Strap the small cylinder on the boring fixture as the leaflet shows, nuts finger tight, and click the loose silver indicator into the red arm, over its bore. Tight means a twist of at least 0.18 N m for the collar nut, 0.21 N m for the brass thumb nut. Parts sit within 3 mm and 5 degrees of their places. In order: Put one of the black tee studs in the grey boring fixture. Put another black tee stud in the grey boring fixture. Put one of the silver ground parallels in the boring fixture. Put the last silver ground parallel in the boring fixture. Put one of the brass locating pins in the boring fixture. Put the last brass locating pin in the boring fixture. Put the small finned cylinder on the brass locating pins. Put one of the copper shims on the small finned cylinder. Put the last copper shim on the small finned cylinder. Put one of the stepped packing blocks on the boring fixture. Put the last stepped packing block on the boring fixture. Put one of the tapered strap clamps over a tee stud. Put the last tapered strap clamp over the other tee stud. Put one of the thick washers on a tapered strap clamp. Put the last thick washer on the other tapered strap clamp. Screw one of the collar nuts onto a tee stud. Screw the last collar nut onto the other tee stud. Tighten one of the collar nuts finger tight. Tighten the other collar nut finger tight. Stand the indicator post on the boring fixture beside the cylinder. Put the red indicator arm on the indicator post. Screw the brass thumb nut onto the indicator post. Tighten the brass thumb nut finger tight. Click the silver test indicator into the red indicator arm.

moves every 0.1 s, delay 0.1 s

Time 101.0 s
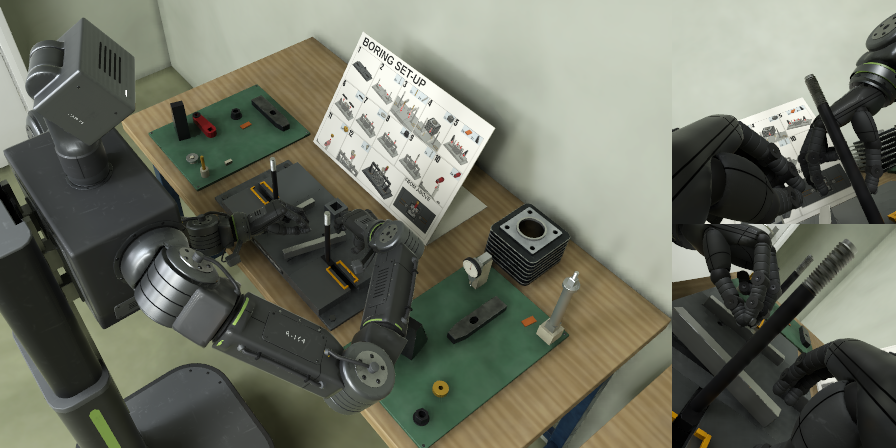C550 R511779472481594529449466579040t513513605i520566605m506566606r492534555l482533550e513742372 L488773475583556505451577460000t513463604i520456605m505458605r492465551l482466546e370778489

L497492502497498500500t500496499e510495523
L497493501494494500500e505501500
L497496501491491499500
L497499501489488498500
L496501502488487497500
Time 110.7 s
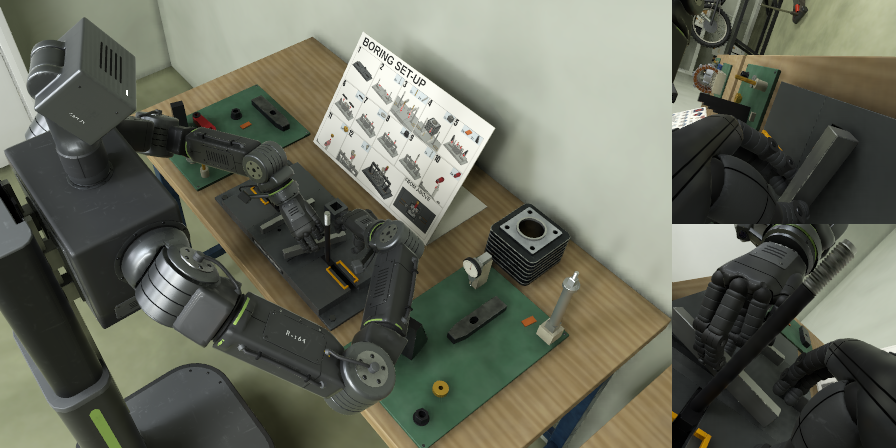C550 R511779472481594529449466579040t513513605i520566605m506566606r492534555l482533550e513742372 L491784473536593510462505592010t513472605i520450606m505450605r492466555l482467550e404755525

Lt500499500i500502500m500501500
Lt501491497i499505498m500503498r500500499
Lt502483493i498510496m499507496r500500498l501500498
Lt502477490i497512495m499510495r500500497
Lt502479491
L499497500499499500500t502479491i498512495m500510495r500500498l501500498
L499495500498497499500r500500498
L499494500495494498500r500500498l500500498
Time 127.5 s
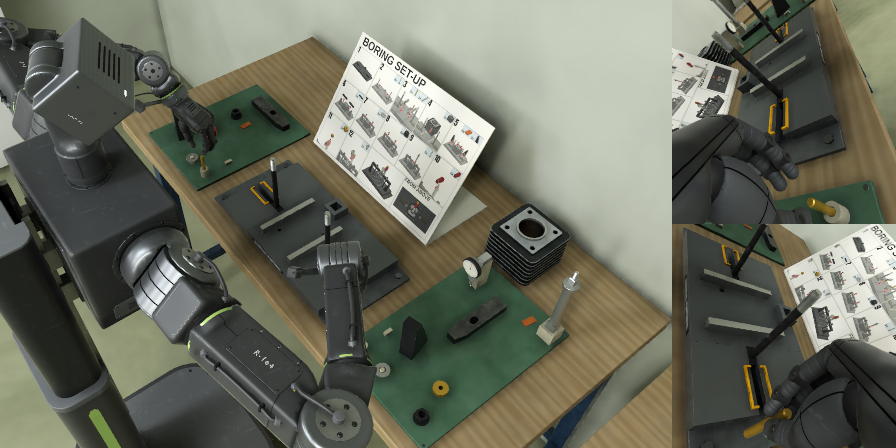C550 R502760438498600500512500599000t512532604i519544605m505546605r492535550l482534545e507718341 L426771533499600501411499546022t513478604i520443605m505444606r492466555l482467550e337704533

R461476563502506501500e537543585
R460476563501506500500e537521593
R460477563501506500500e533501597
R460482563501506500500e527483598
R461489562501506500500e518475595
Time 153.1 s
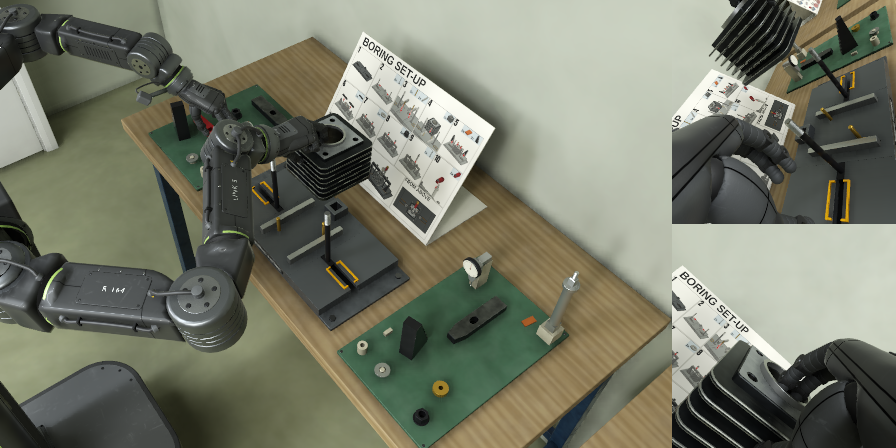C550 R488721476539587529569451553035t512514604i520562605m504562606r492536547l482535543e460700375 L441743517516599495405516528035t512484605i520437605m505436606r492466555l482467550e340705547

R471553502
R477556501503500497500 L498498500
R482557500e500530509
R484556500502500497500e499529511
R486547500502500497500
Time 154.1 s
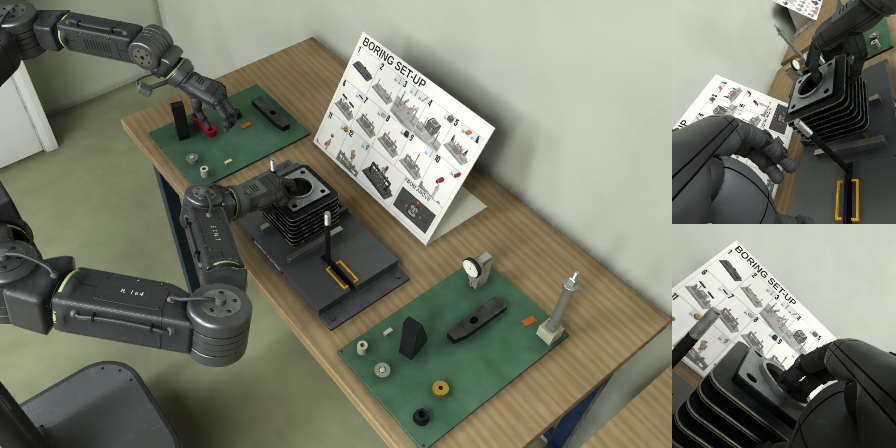C550 R476756478541586531568449552035t512514604i520562605m504561606r492536547l482535543e460716379 L442742518516598495406517529035t512484605i520437605m505436606r492466555l482467550e340704547

hold
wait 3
R499495499
hold
hold
hold
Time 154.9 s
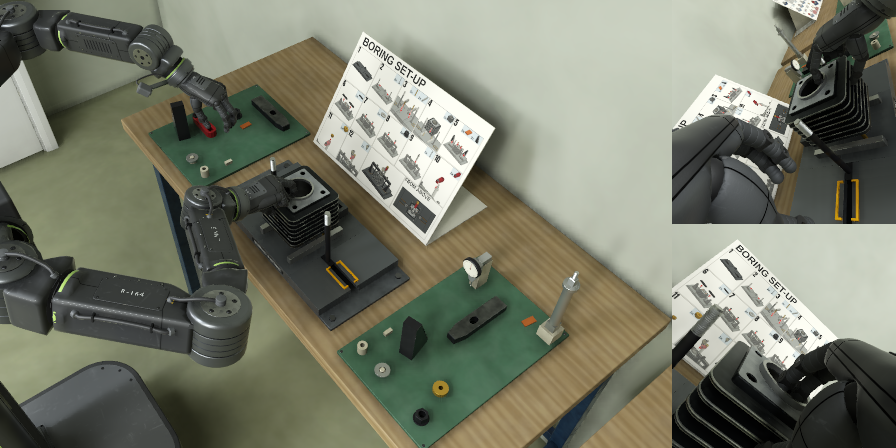C550 R477757478541586531568449552035t512514604i520562605m504561606r492536547l482535543e460716379 L442742518516598495406517529035t512484605i520437605m505436606r492466555l482467550e340704547

hold
R497494498502500497500
R497495499502500496500
R496496499503500496500
R496497500503500496500
hold
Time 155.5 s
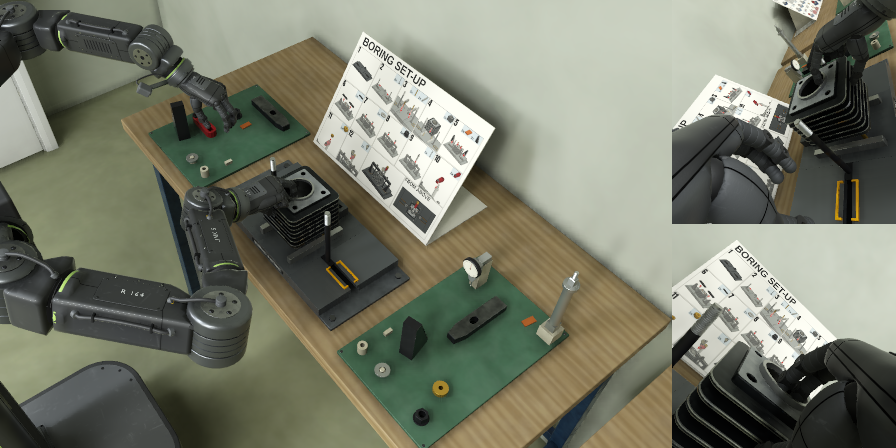C550 R477757478542585532568447551035t512514604i520562605m504561606r492536547l482535543e460717379 L442742518516598495406517529035t512484605i520437605m505436606r492466555l482467550e340704547

R497497499t506537487i499486497m500483492
R497497499502500497500
R497499499
R497499499
R498500499
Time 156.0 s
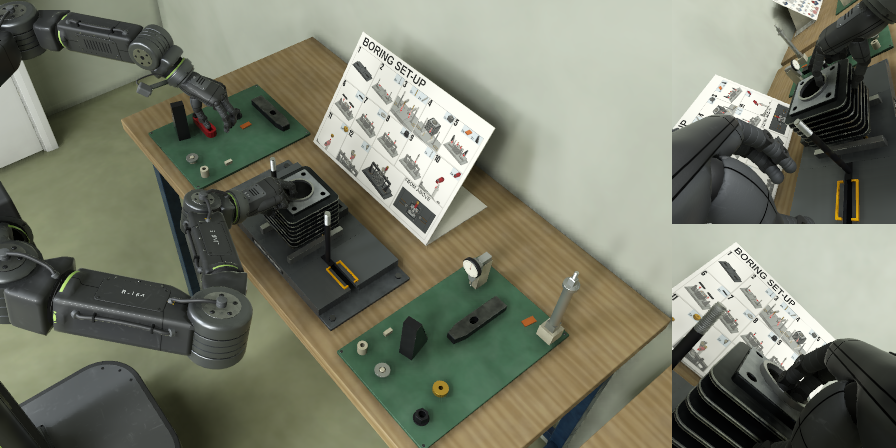C550 R476758478543584533567446551035t513514604i520562606m504561606r492536547l482535543e460718379 L442742518516598495406517529035t512484605i520437605m505436606r492466555l482467550e340704547

R498501499
R498503499
R498505499
R498495500
hold
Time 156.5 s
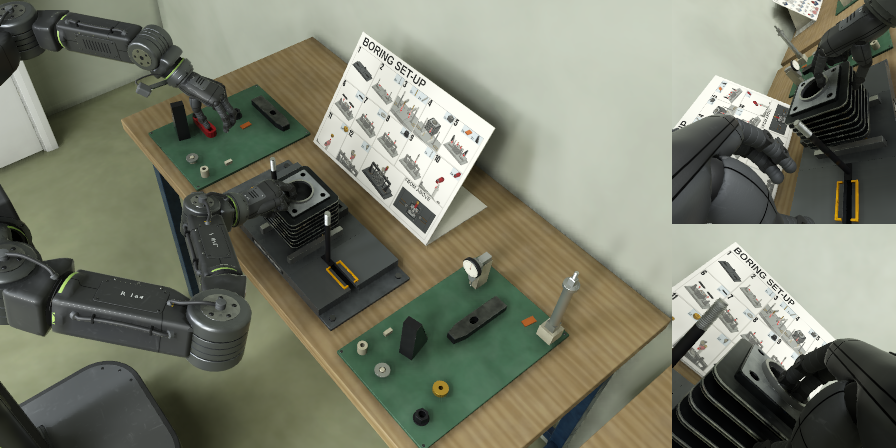C550 R476759478543584533567445550034t513515604i520562606m504561606r492536547l482535543e460719379 L441741518517598495406517529035t512484605i520437605m505436606r492466555l482467550e340705547

R498494501
hold
hold
hold
R497490499
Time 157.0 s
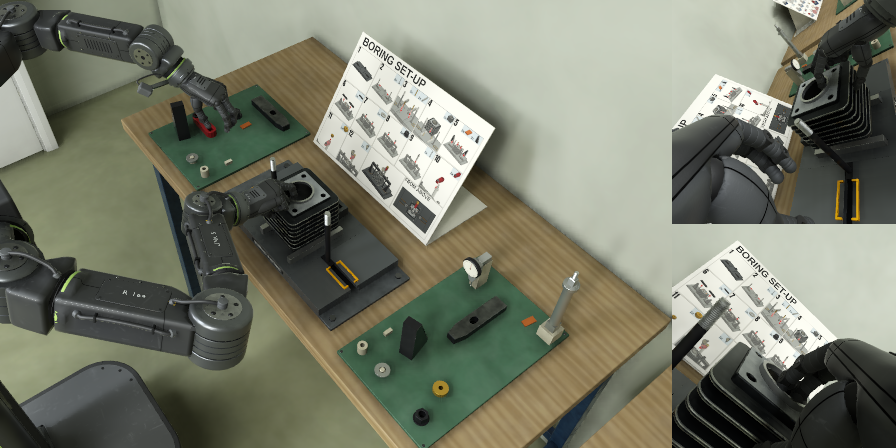C550 R476759478543584533567446551035t513513604i520562606m504561606r492536547l482535543e460719379 L441742518516598495406517529035t512484605i520437605m505436606r492466555l482467550e340704547

R498489500
R498486499
R497486499t503538486
R496487498
hold
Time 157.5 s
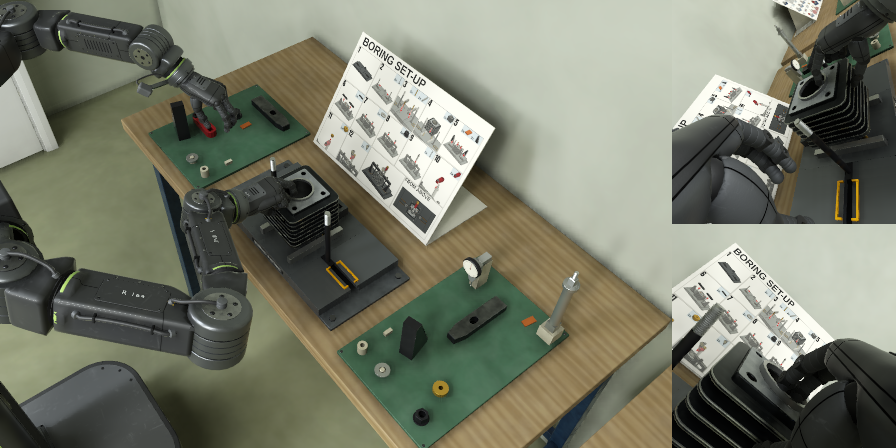C550 R476757478543584533567446551035t512514604i520562606m504561606r492536547l482535543e460718379 L442742518516598495406517529035t512484605i520437605m505436606r492466555l482467550e340704547

hold
R498494499
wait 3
R497495499
R497496499
R498497499
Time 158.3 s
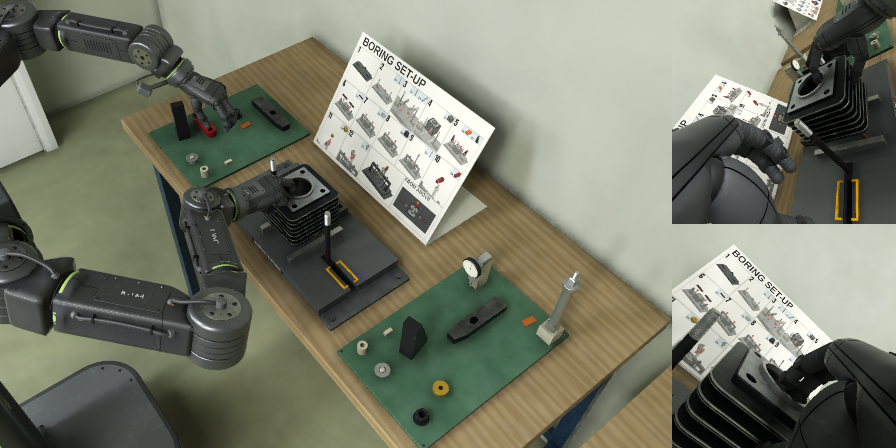C550 R476756478543584533567446551035t512514604i520562606m504561606r492536547l482535543e460718379 L442742518516598495406517529035t512484605i520437605m505436606r492466555l482467550e340704547

R498497499
R498497499
R498497499
R497497499
R497498499
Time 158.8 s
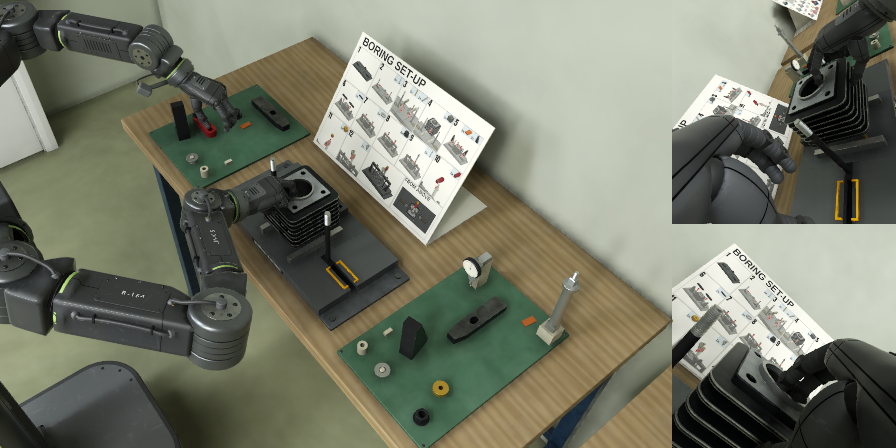C550 R477757478543584533567446551035t512514604i520562606m504561606r492536547l482535543e460718379 L442742518516598495406517529035t512484605i520437605m505436606r492466555l482467550e340704547

R497498499
R497499499
R497499499t506538486i498485496m501483491
R497500499
R498501499
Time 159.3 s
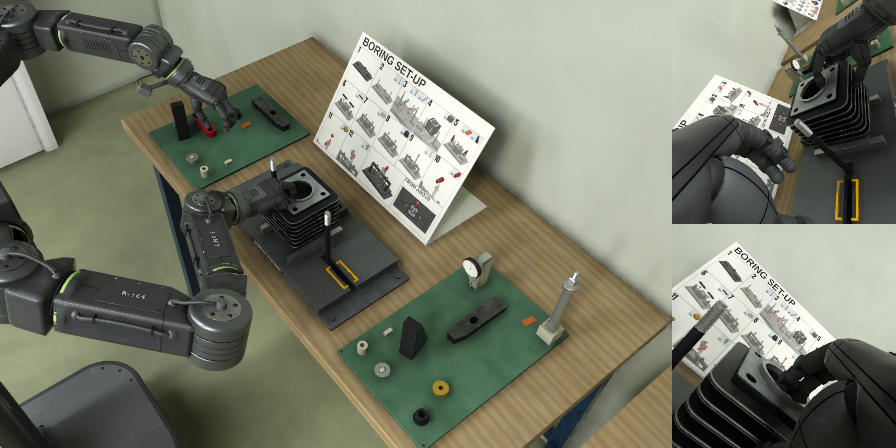C550 R476759478543584533567446551035t512514604i520562606m506561606r492536547l482535543e460719379 L442742518516598495406517529035t512484605i520437605m505436606r492466555l482467550e340704547

R498502499
R498502499
R497502499
R497502499
R497502499e500501504
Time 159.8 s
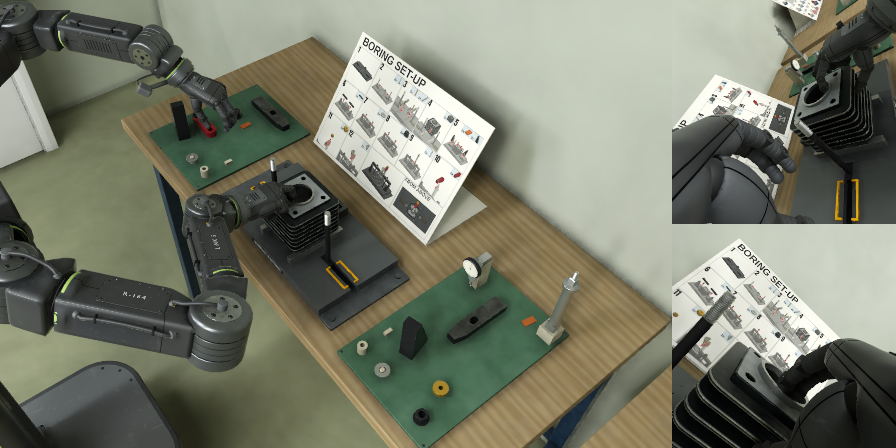C550 R477762478543584533567446551035t513513604i520562606m506561606r492536547l482535543e460721379 L442742518516598495406517529035t512484605i520437605m505436606r492466555l482467550e340704547

R497503499
R497503499
R497502499
R497502499
R497504499
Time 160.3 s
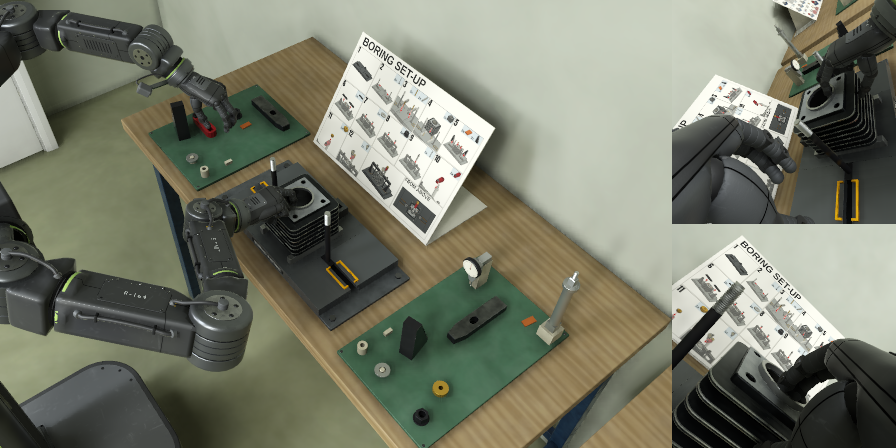C550 R476764478543584533567446551035t513514604i519562606m506561605r492536547l482535543e460721380 L441741518516598495406517529035t512484605i520437605m505436606r492466555l482467550e340704547

R497495499
R498494500
hold
hold
hold
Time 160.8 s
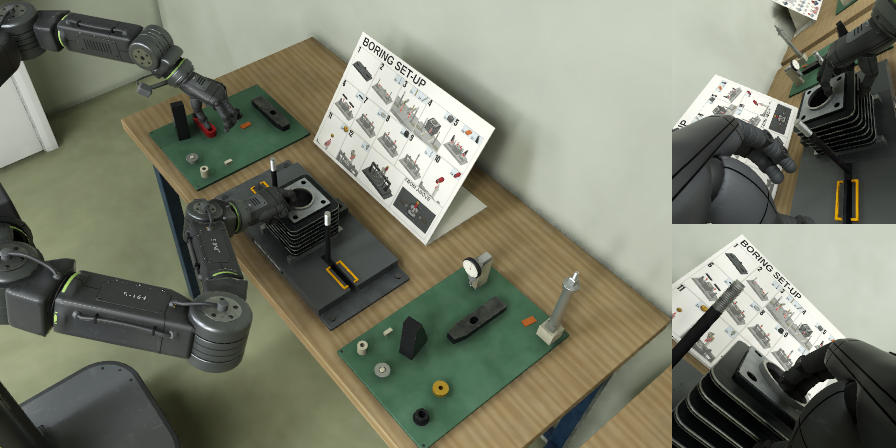C550 R477764478543584533567446551035t513514604i519562606m506562605r492536547l482535543e460721380 L442742518516599495406517529035t512484605i520437605m505436606r492466555l482467550e340705547

hold
hold
Lt500502500i499497501m500502499
Lt501509500i498490501m499514491
Lt501518500i496481500m499522478
Lt500522499i495479498m500524466
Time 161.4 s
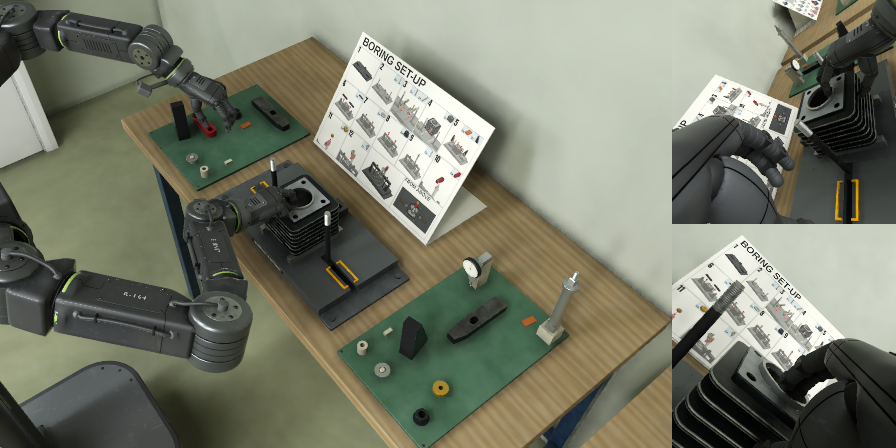C550 R476764478543584533567446551035t513514604i519562606m506562605r492536547l482535543e460721380 L442742518516598495406517529042t513492605i518427607m503450596r492466555l482467550e340705547

Lt500518498i495484497m502513468
Lm501505479
Li498498499m500502493
Lm500500497
R498499500500500500500t504533490i500488497m498484493 L498499500t500499500i499502500m500500498
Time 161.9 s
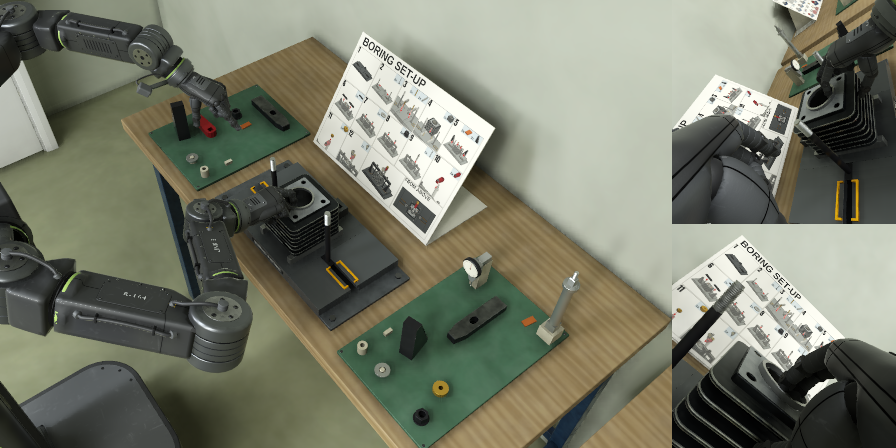C550 R476764478543584533567446551035t513514604i519562606m506562605r492536547l482535543e460721380 L442742518516598495406517529059t513510603i513412604m505464564r492466555l482467550e340705547

Rt502514498i500495499m499493498 L498502505500497500500t500493501i500506501
R498499500500499499500t500499500i500501500m501500500 L499507512500494501500t500490498i500511494
Rt500499500m501501500 L500516527501487502500t500488493i500510490
Rt500499500i500502500m501502500 L502524541501480503500t500488487i500507488
Rt501500500i500502500m500503500 L503531553501474504500t500490488i500507489
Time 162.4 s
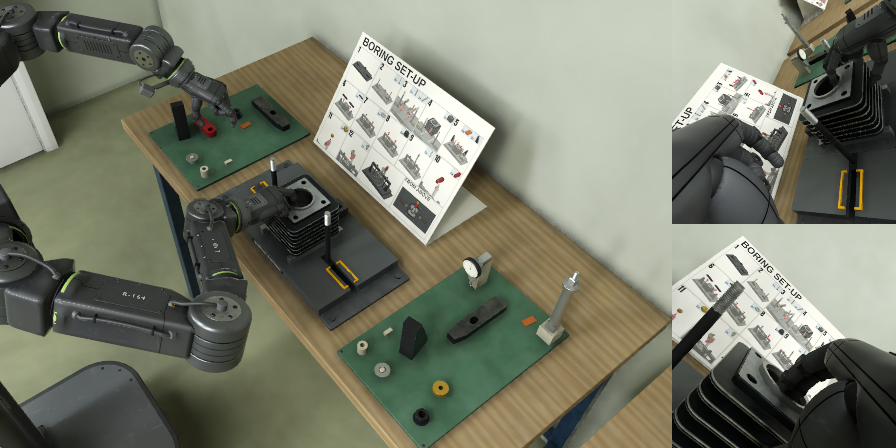C550 R476764478543584533566446551040t512510604i520564606m506563606r492536547l482535543e460721380 L442745525515599497403515519038t513496598i513427597m505463562r492466555l482467550e340706547

R498500499500500500500t501497500i500504500m500505500 L504535559501471504500t500489492i500509494
R499500499t501493500i500509500m499509500r500499504l500499501 L504538562501469505500t500496500i501504499
Rt500495500i500509500m499506500r500499503l500498504 L504538563500468505500t500499500i500501500
Rt500498500i500504500r500498506l500499503 L504538564500468505500t500497499i500503499e516510495
Rt500501500l500499505 L504539565500468504500t501489497i502511496m500500498r500500498l500500498
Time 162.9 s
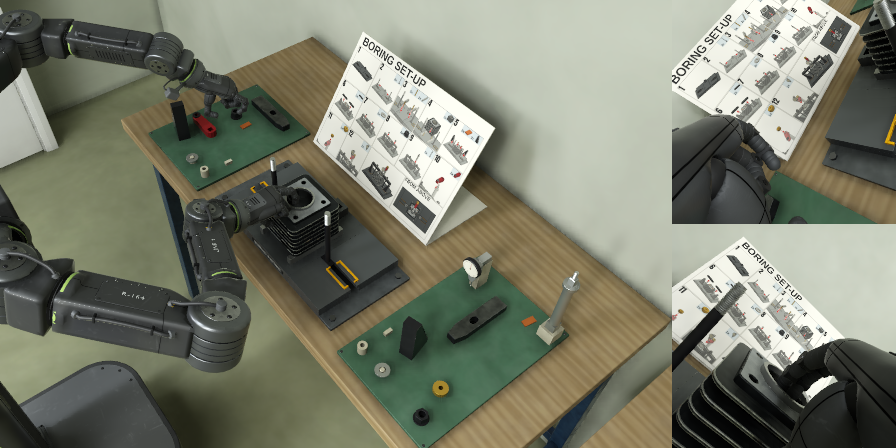C550 R476764478543584533566446551054t513505604i520574606m505571606r492535551l482533545e460722380 L443760548509600501402509480026t513487591i513434592m505463562r492466555l482467550e342710547

R499494500i500498500r500499504 L504538565500468504500t500498499i500501499m500500501r499500500l501500500
R499487500l501500503e501493500 L504538565500468504500t501495499i501505499m500500499r500500499l501500499
R499476500t500501500e502486499 L503538559499471504500t500504501i499496502m500500501r500500501l500500501
R499467499r500500501l500500501e502483499 L503539551500474503500t500503500
R499465499l500500501e503481497 L501536536500481502500i499496501
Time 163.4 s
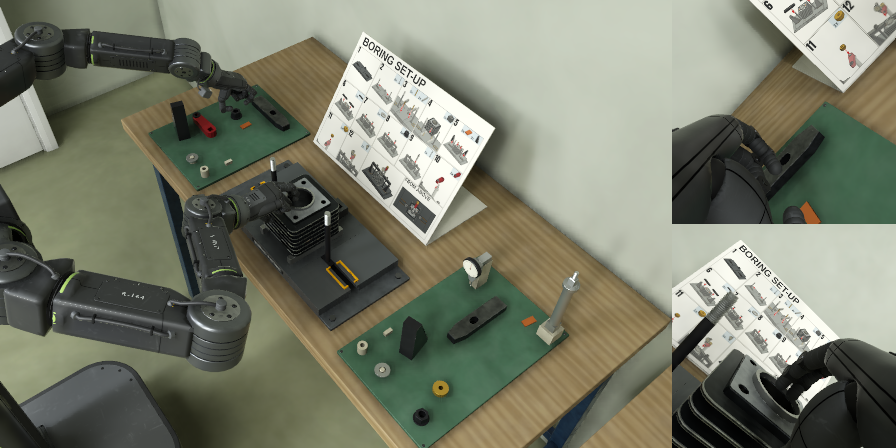C550 R476759478543584533566446551052t513507604i520572606m505571606r492534555l482533549e460719379 L445775572502600501417502444020t514483590i514438591m505464562r492466555l482467550e352715542

R499468499 L500531521
R499477499 L499521509
L499512503
hold
hold
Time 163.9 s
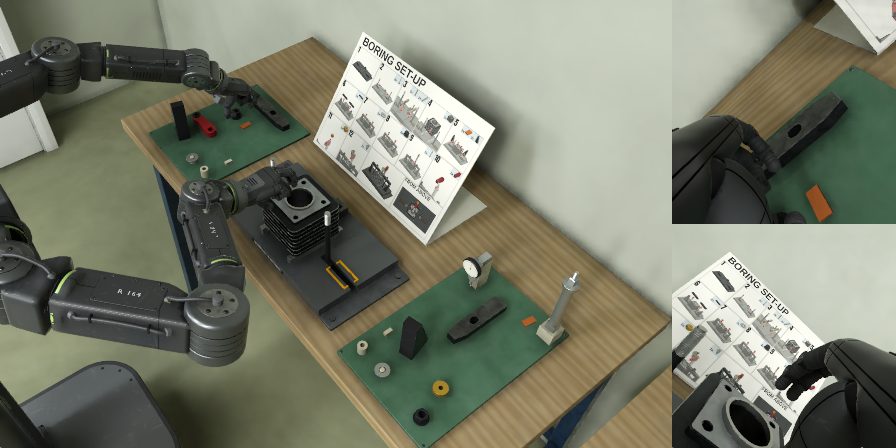C550 R476751478543584533566446551052t513507604i520572606m505571606r492534555l482533550e461715378 L445784578501600501423502436023t514485590i513436592m505463562r492466555l482467550e357720539

hold
R499499500
hold
hold
L499499499
R500500500 L500499498
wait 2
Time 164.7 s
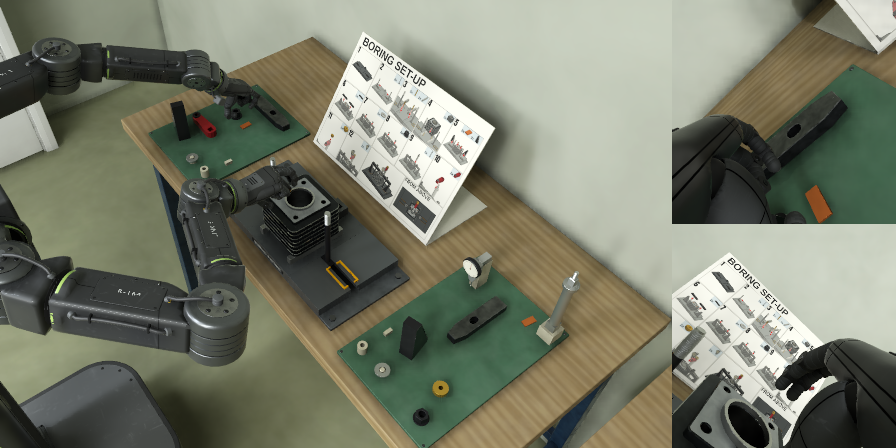C550 R476751478543584533566446551052t513507604i520572606m505571606r492534555l482533550e461715378 L445784578501600501423502436023t514485590i513436592m505463562r492466555l482467550e357720539

hold
hold
R499496492499498502500t500505500i500497500m500495500 L500506500500499500500
R500491483496496505500i500491500 L500513500
R501484467493493509500t500505500m500495500 L500521500
R501477454489490512500t500504500i500496500m500495500 L500525499500499500500t500498500i500503500
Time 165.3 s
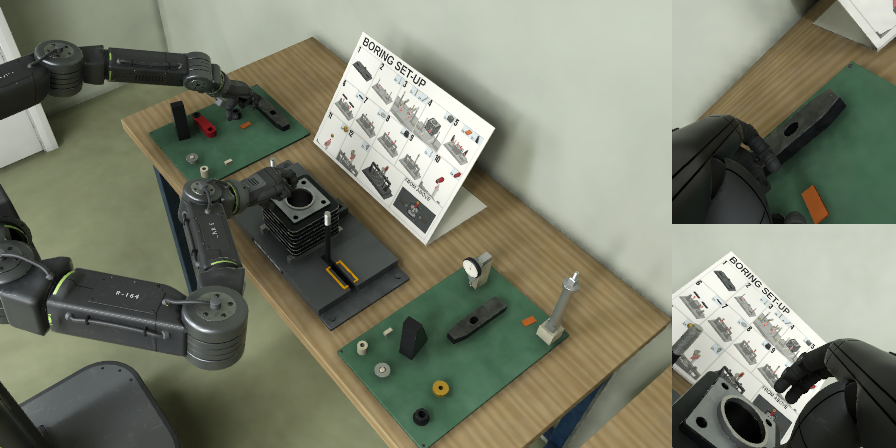C550 R477748473537588531567452557041t513512605i520564606m505566606r492534556l482533550e460712373 L446788578501600501424502436023t514485590i513436592m505463562r492466555l482467550e359722537

R502472445487488515500t500504500i500498500 L499524499t500496500i500505500
R501469441485487516500t499500500m500499500 L499521499i501505500
R501468439485486516500t500504499i500496499m500497499r500500499l500500499 L499514499i501505500
R500468439484486516500t500501500i500499500m500499500r499500500l500499500 Lt501497500i501505500
R500468440484486516500t500503500i500498500m500497500r500500499l501500500 Li500505500
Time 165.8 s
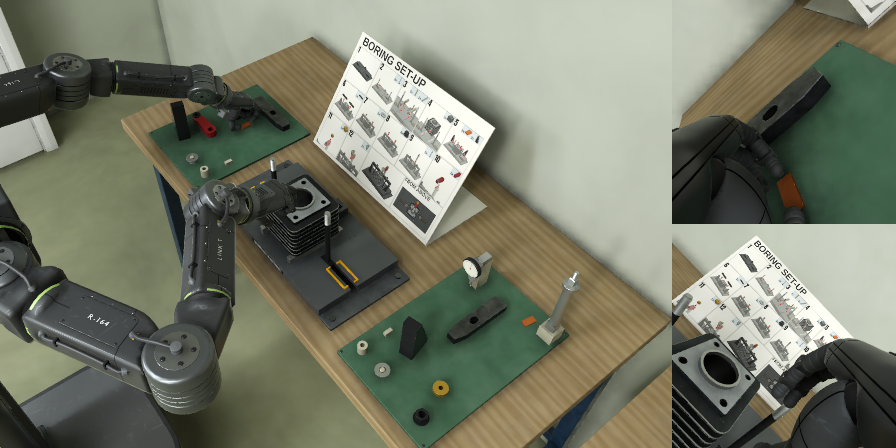C550 R478739452517597518564475573034t513515604i520561605m505562605r492534555l482533549e452703351 L446795578501600501424501435015t514481590i515443591m505463562r492466555l482467550e362727534

R500468443484486515500t500501500i500501500m500501500r500500501l500500501 Li500505500
R499473452486488512500m500501500 Lt499500500i500502499
R499479464489490509500 Lt500497499i501504498m500500498r500500498l501500498
R498487478492493506500 L498501500m500500497
Lt500495499i501505498r500500497
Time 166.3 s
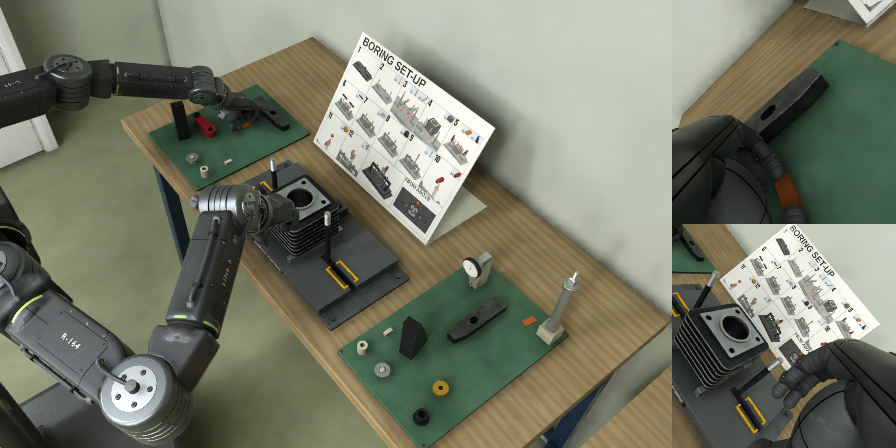C550 R477730434501600502554497584033t513516604i520562605m505563605r492534556l482533550e445701342 L446795578501600501424502435014t514480590i515444592m505463561r492466554l482467549e362727534

Lt500496499m500500497l500500498
R499499499 L498500500
L498497500m500500497r500500498l500500498
L498492500
L499484500
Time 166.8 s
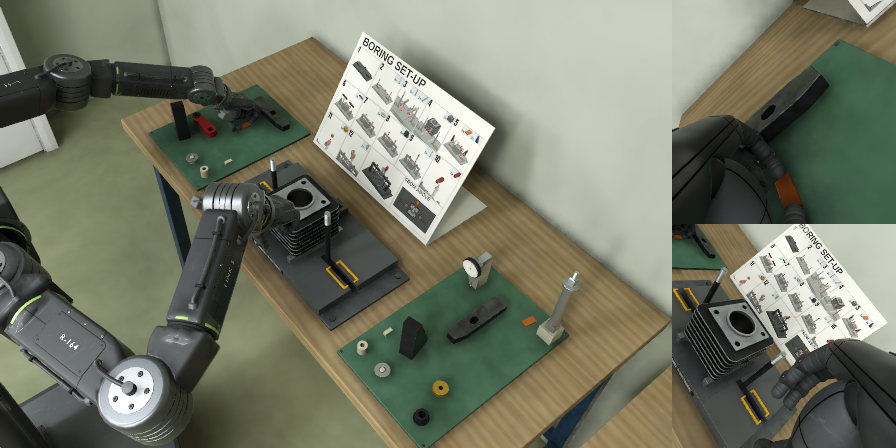C550 R478729433500600500553500585033t513516604i520562605m505563605r492534556l482533550e445701342 L446794578501600501424502435014t514480591i515444592m505463557r492467551l482467546e362727534

L499477500i501506498m500500498r500499498l500499498
R498499499 L499476499
L498480499
L498486499
Lm500499499r500499499
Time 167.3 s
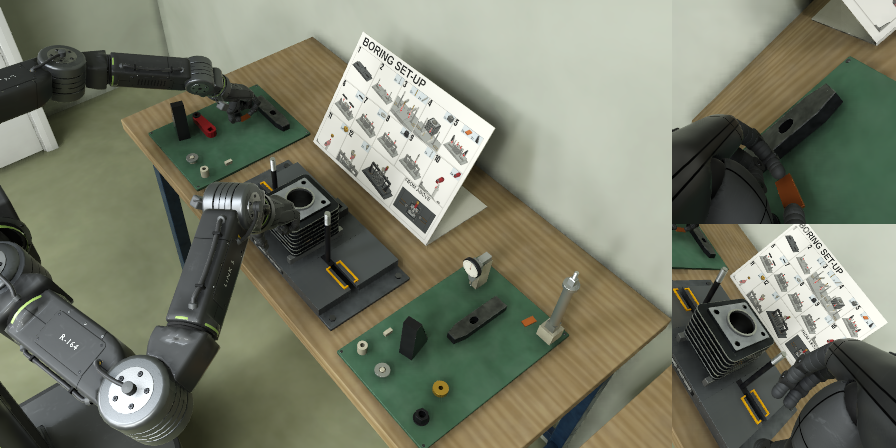C550 R477729433500600500553500585033t513516604i520562605m505563605r492534556l482533550e445701342 L446787578501600501424502435013t514480591i515444592m505463555r492466549l482466544e359723537

hold
hold
hold
L500491497
L501481493
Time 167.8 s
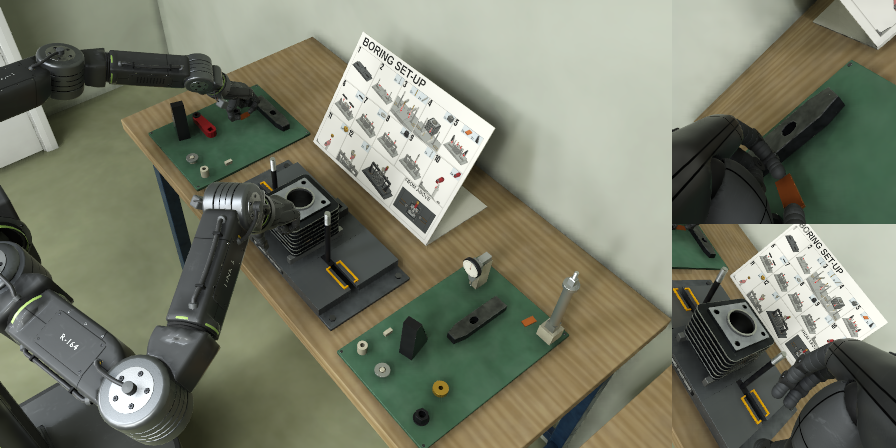C550 R477729433500600500553500585033t513516604i520562605m505563605r492534556l482533550e445701342 L446786578501600501424502435014t514480591i515444592m505462554r492465548l482466544e359722537

L504464485e496480507
L507450477500501500500e497472508
L511441467
L514440459
L517446449499501500500
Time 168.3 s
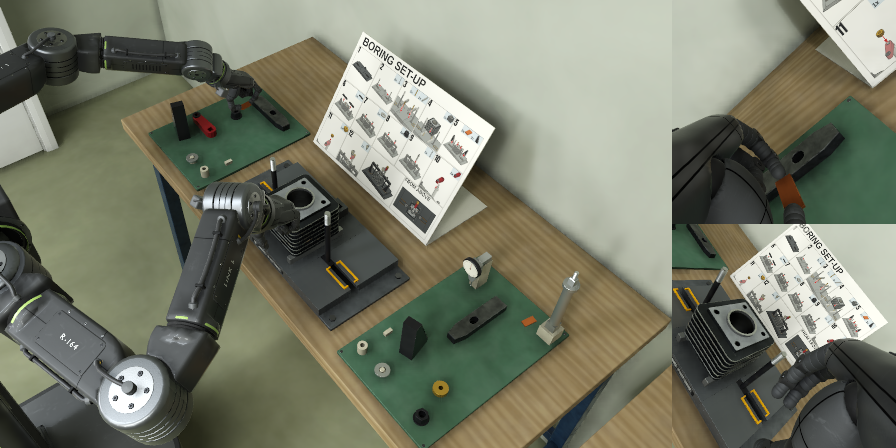C550 R477729433500600500553500585033t513516604i520562605m505563605r492534556l482533550e445701342 L450769569501600502424502435014t514480591i515444592m505462554r492465548l482466544e357713540

L521454442499502500500
L523463435e521479489
L525471431
L526476429
L526479428500501500500
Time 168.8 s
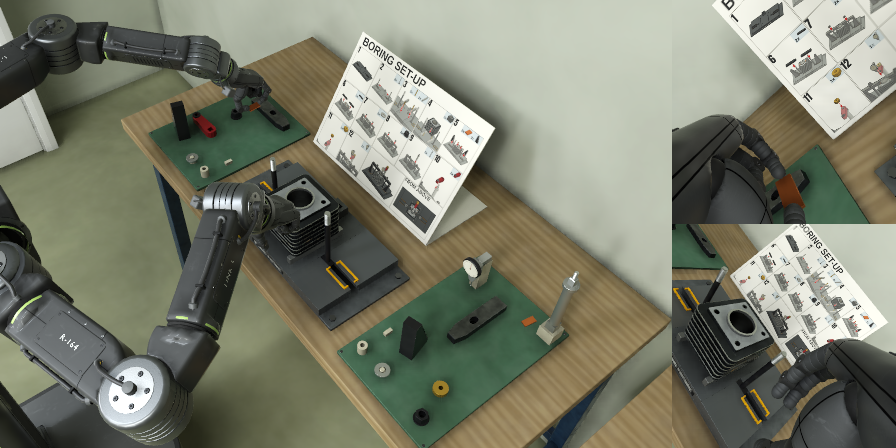C550 R477729433500600500553500585033t513516604i520562605m505563605r492534556l482533550e445701342 L459754545502600501423502437014t514480591i515444592m505462554r492465548l482466544e364705536

L526481428
L526481428500501500500e535489468
L526482428500501500500
L526485427
L525493427500502500500
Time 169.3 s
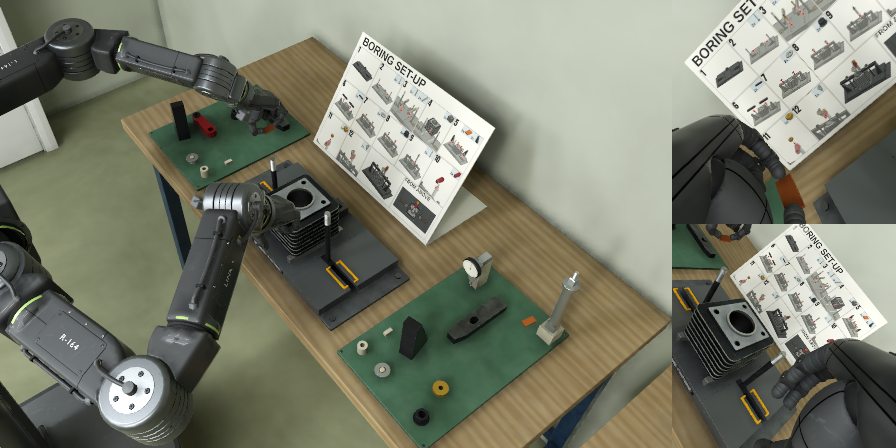C550 R478729433500600500553500585033t513516604i520562605m505563605r492534556l482533550e445700342 L470748518501600501422502437014t514480591i515444592m505462554r492465548l482466544e378701524

L525504430
L521521438e529512456
L517535450e524518460
L511539466
L506534480
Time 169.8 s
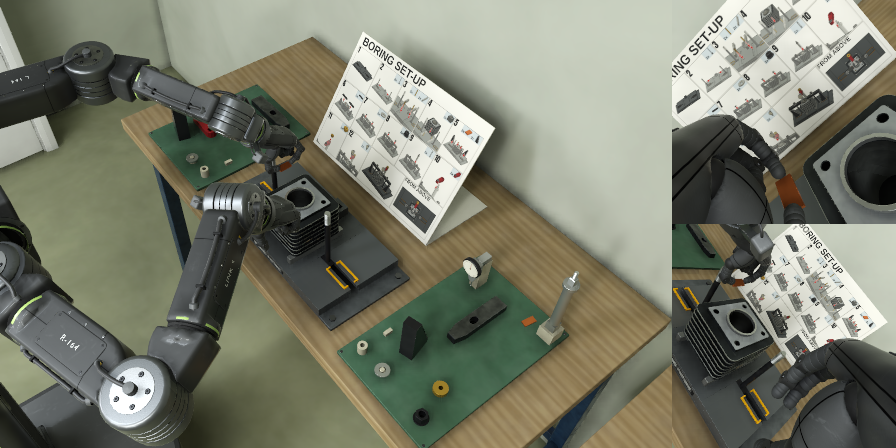C550 R478729433500600500553500585033t513516604i520562605m505563605r492534556l482533550e445700342 L479755495501600501421501439014t514480591i515444592m505462554r492465548l482466544e389705509

L501522491
hold
hold
L498501500
hold
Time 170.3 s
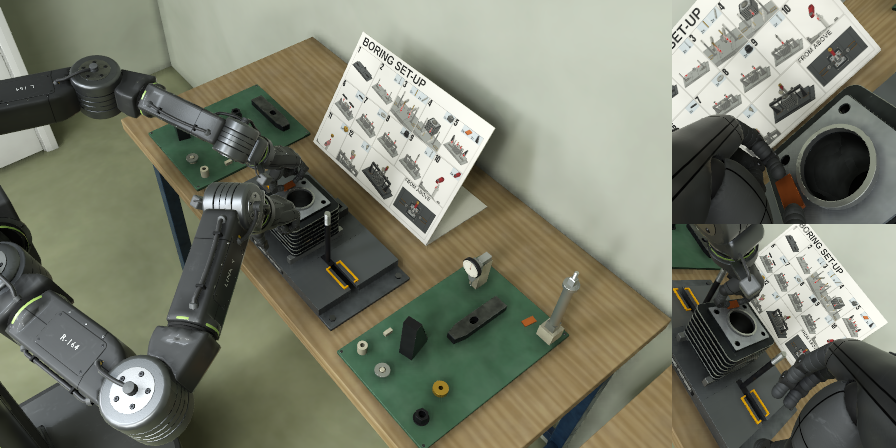C550 R477729433500600500553500585033t513516604i520562605m505563605r492534556l482533550e445700342 L480761493501600501421502439014t514480591i515444592m505462554r492465548l482466544e390708507

hold
hold
hold
L498499501t499496497i500505498
L498499502
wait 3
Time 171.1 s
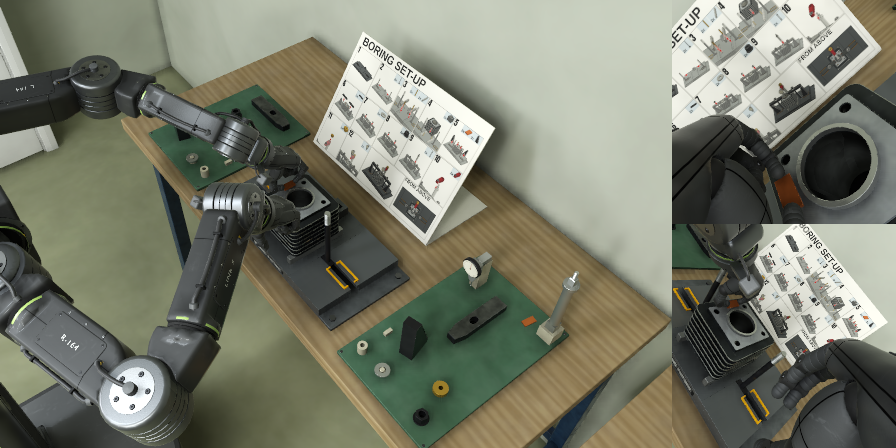C550 R478729433500600500553500585033t513516604i520562605m505563605r492534556l482533550e445700342 L480761493501600501421502439014t514479590i514443592m505462554r492465548l482466544e390708507

L499502499500502500500
L499505498500504500500
L499506498e501510498
L499505499e499512499
L499503500
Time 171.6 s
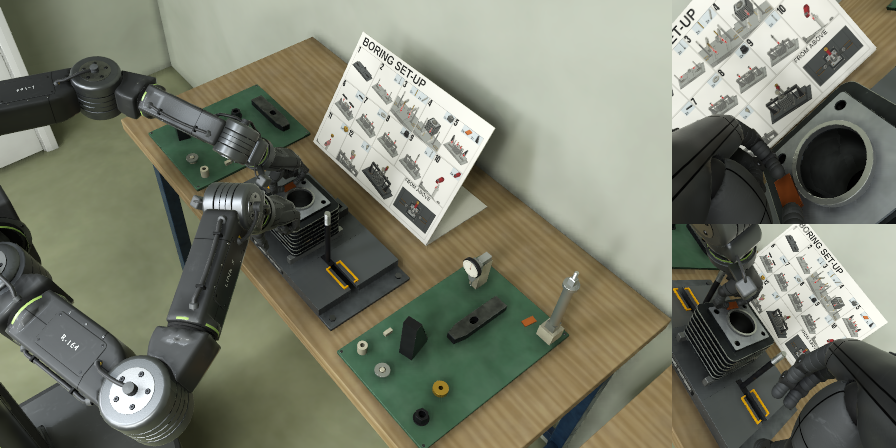C550 R478729433500600500553500585033t513516604i520562605m505563605r492534556l482533550e445700342 L480762493501600501419502441014t514479590i514443592m505462554r492465548l482466544e389710507

hold
hold
L498501500
hold
hold
Lt499498499i501505499
